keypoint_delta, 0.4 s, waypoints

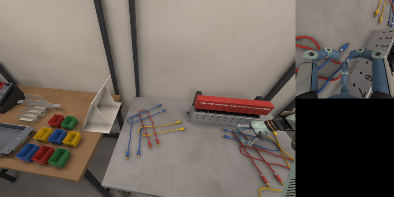R 539 642 406, -60 78 18, -13 -32 94, 27, tips 0 -22 132, 19 11 133, -19 11 132. Base. Camera 1561, 0 66 75, 100 0 0

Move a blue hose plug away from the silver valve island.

R464533510499499511504502502t500500500i500500500m500500500 B500500500
